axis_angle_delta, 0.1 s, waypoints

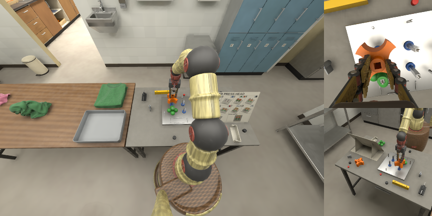R 600 -167 974, 0 1 -100, -46 -89 -1, 32. Base. Camera 45 163 1740, 51 -20 -84, -37 -93 0

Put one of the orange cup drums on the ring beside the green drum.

position: 0.0 0.0 -1.2; gripper: 2.3
base: 0.0 0.0 0.0
